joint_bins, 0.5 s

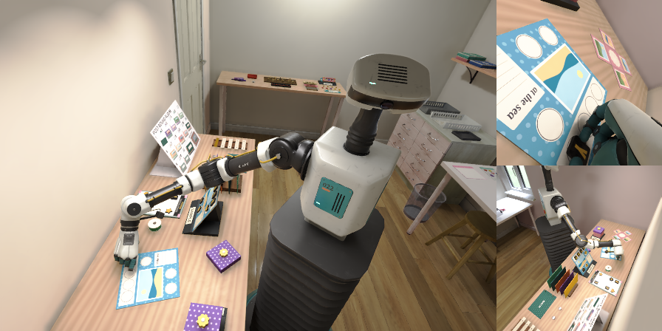R joints 8 52 69 86 -63 -83, 417 -537 1, 17 -12 -98, 62 79 1, 12, tips 18 28 106, 17 65 108, 6 45 63, -10 43 56, -22 42 51. Torso joints 385. Base. Camera 641 85 888, -68 -45 -59, -60 80 9

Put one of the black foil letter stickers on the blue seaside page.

125 132 134 130 128 132 42 128 122 130 127 137 130 128 128 128 128 128 128 128 128 128 128 128 128 128
